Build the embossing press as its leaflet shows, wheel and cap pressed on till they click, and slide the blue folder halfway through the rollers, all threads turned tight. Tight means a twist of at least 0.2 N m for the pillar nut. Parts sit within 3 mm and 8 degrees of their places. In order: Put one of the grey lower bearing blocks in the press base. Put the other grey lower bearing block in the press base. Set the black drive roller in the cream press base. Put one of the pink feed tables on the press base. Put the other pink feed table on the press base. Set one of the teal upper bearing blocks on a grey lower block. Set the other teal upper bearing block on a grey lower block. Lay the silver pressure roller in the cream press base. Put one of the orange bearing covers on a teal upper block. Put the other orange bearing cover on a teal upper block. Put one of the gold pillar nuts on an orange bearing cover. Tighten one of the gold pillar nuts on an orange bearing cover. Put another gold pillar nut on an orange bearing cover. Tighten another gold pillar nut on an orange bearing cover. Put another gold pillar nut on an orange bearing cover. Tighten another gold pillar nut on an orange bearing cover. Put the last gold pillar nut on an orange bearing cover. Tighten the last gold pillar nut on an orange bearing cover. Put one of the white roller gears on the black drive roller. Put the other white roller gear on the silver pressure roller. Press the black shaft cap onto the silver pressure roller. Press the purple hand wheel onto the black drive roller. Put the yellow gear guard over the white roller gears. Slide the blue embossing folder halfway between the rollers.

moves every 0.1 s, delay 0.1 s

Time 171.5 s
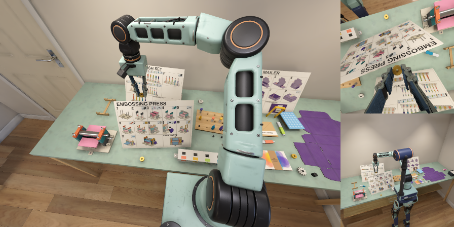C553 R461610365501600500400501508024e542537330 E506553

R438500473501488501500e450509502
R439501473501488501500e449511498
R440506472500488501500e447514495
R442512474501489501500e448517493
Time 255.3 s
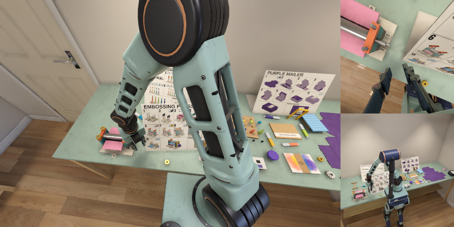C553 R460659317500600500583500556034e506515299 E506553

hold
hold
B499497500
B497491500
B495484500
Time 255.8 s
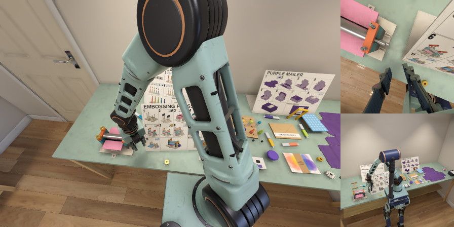C553 R460659317500600500583500556034e505515299 E506553

B493478500
B492473500
B491469500
B490467500
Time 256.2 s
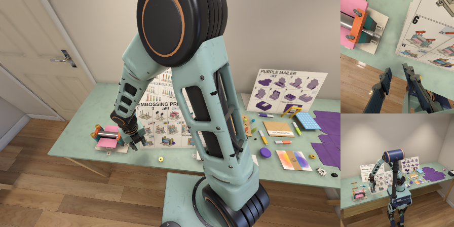C553 R460659317500600500583500556034e504515300 E506553

B490466500
B490467500
B491469500
B491471500
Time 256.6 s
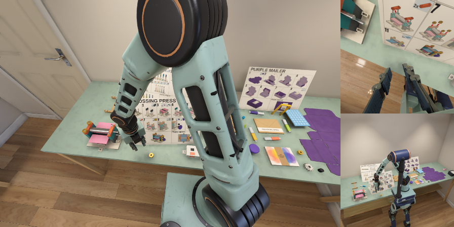C553 R460658317500600500583500556034e504515300 E506553

B492475501
B494481501
B496487500
B498494499
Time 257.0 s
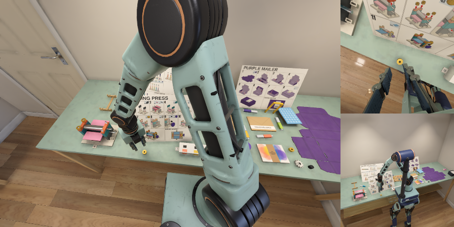C553 R460658317500600500583500556034e505515299 E506553

hold
hold
R500507500
R501516500
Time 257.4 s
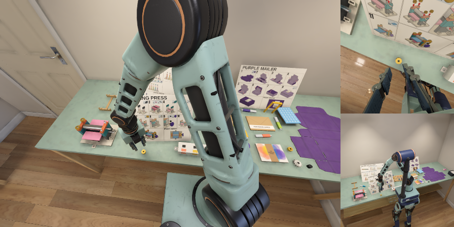C553 R460660317500600500583500556034e505516299 E506553

R500525501
R501530501
R500526501
R500518500
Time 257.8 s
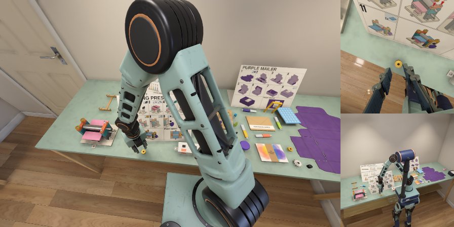C553 R460671317500600500583500556034e498523304 E506553

R500509500
hold
R500500500
hold
hold
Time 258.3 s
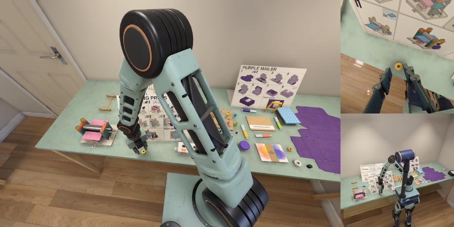C553 R460674317500600500583500556034e496524304 E506553

hold
R502509501500498500507
R504518501500497500500
R503520501
R500516500
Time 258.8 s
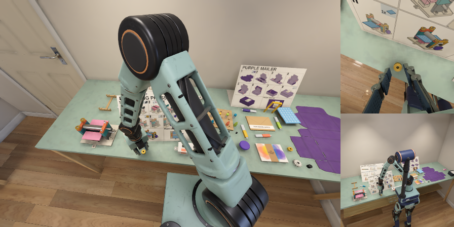C553 R461679317500600500582500558041e493528306 E506553

R500509500
R500503500
hold
hold
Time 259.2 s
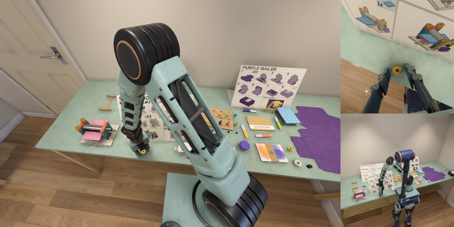C553 R461682317500600500582500558041e491530307 E506553

hold
R500500500500500500475
hold
hold
hold
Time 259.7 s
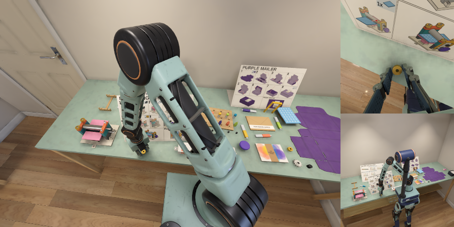C553 R461682317500600500582500558026e491530307 E506553

hold
hold
R500498500
R500488500
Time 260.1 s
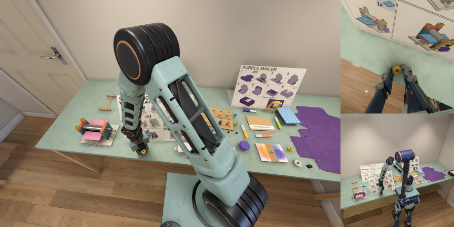C553 R461682317500600500582500558025e491530307 E506553

R498476501500498500500
R492466504500488500500
R485462509499478500500
R480467513499471500500
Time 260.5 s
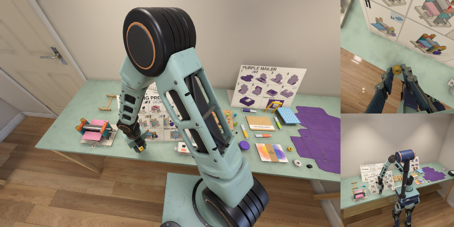C553 R459670318500600500574500568025e497524305 E506553

R477475514500467500500
R476481514500466500500
R476484514500466500500
R476486515500466500500
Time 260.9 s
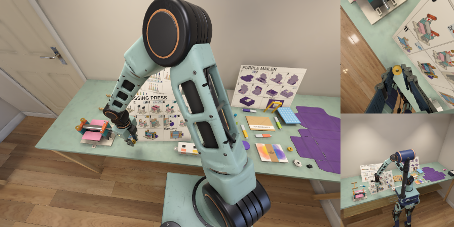C553 R449659325500600500533500594025e505523309 E506553

R476488514500466500500
R476489514500466500500
R476490514501467501500
R476491514500466501500
